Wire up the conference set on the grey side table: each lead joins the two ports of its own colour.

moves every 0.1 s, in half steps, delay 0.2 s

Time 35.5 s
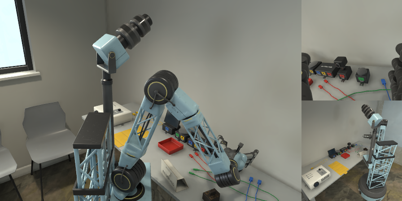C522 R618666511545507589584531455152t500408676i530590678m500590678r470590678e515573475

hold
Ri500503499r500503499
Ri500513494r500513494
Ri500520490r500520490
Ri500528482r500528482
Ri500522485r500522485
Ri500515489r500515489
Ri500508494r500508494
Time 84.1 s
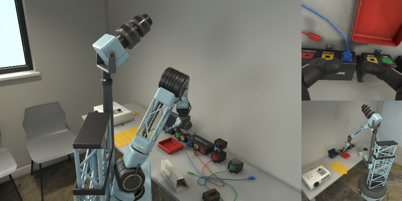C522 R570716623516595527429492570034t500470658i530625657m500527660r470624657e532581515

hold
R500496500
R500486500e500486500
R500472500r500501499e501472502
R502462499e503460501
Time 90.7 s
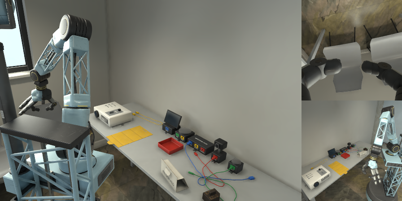C522 R332661601481595524409493458034t500470658i530625657m500527660r470625656e419526528

B509499497
R501500502 B520499491
B531499488
B541499484
B550499480
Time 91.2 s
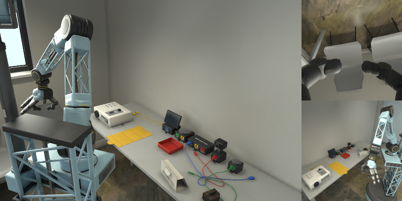C522 R336661607481595525409493460034t500470658i530625657m500527660r470625656e421526530

R504500502 B558498475
B564498471
B569498469
B571498468
B572498467
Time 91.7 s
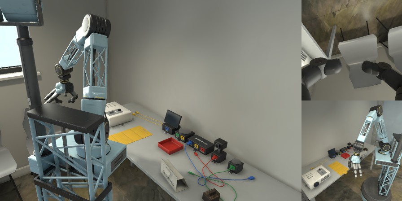C522 R361661640484595526405492468034t500470658i530625657m500527660r470625656e437526554

B571498467
B568498468
B562499470
B555499474
B547499478
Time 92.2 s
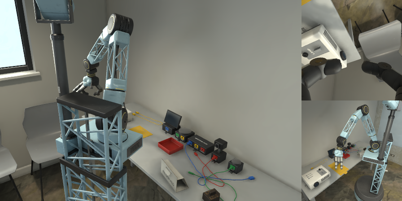C522 R397661680487595528402492480034t500470658i530625657m500527660r470625656e462526585

B538499481
R499500498 B528500488
R496498498 B516500493
hold
hold
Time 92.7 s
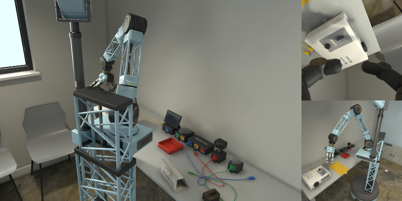C522 R419661700488595529401492486034t500470658i530625657m500527660r470625656e480526603

hold
hold
hold
hold
hold
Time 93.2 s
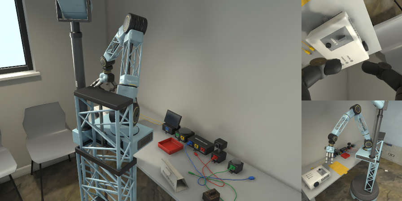C522 R420661700489595529401492487034t500470658i530625657m500527660r470625656e481526604

hold
R514508515m500499500
R529516534500498500500
R552528555501490497500
R565538570504482495500
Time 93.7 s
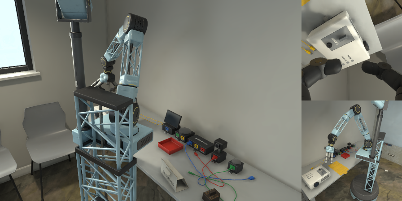C522 R421661702489595529401493487033t500470658i530625657m500527660r470625656e482526604

R574542581509474492500
R577544587514470489500
R578544584520466483500
R577544582524464478500
R573542580524464474500
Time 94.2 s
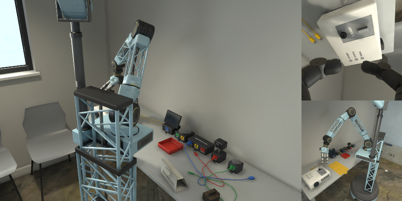C522 R438672721489594533406500467033t500470658i530625657m500527660r470625656e492536618

R571540581522464471500
R571540581518462471500
R572540583511460472500
R573540580502462476500
R569538577493464481500
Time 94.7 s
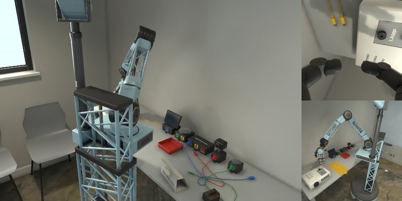C522 R457682743496589546425528440033t500470658i530625657m500527660r470625656e495545629

R558534570487466489500
R552532560484470496500
R545532552483474499500e561598543
R539534549482474501500e544600543
R536538548480476505500
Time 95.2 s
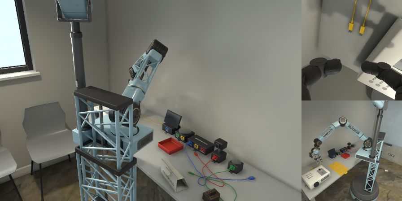C522 R473692760494593535450528418033t500470658i530625657m500527660r470625656e515568642

R539542546478476506500
R535550542477476509500
R525562538480476510500
R517580529482478509500
R508596521488480507500
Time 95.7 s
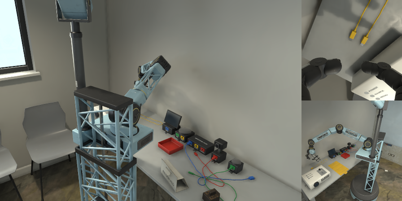C522 R481703771483598514469508405033t500470658i530625657m500527660r470625656e522596654

R501594513493486504500
R500578507
R497546502500498500500
R497520499
R500502500
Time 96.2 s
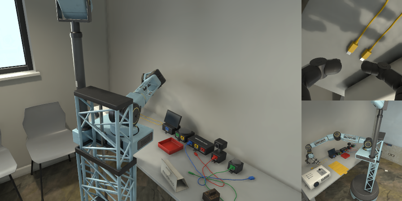C522 R483725775478597502481498402033t500470658i530625657m500527660r470625656e515623664

hold
hold
hold
R496518498499500494500
R490538494497500488500
R484558493496500481500
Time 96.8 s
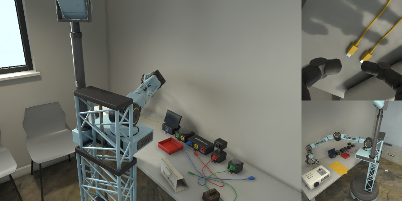C522 R483726775478597503481498402033t500470658i530625657m500527660r470625656e515624664

R485562495495500480500
R491560496496500486500
R495554499
R499542498
R499528498
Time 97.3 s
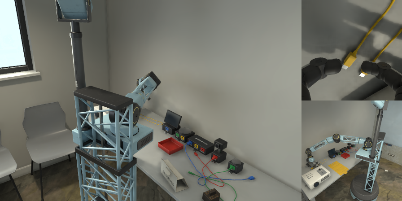C522 R480739774490600499481497402033t500470658i530625657m500527660r470625656e505629667

R500514500
hold
Rt500500501
Rm500501501
Rt500501501m500499501
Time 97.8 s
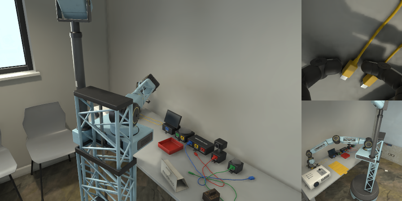C522 R480745774491600499481498402032t500471657i530625657m500526660r470625656e504633668

Rt500504501m500496501
R501506497
Rt500504500m500495500
Rm500495500
Rt500502501
R502506499t500502501m500496501
Rt500503501m500496501
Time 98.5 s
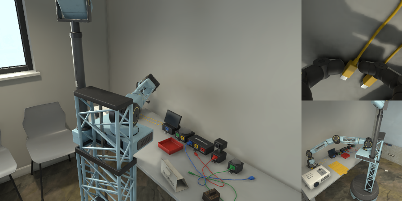C522 R480745774491600500481498402022t500475657i530625657m500520659r470625656e504633668

Rt500503501m500496501
Rt500500501m500500501
Rt500505497i500497503m500490494r500496503
Rt500513493i500493506m500478487r500493506
Rt500518489i500493506m500471479r500493506
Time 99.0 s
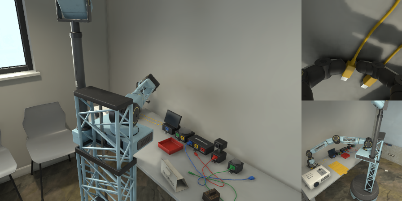C522 R480745774491600500481498402016t500478657i530625657m500517660r470625656e504633668

Rt500517491i500492506m500474483r500492506
Rt500519491i500492506m500473483r500492506
R500504500r500492506
Rt500519490i500492506m500472481r500492505
Rm500471480r500492505
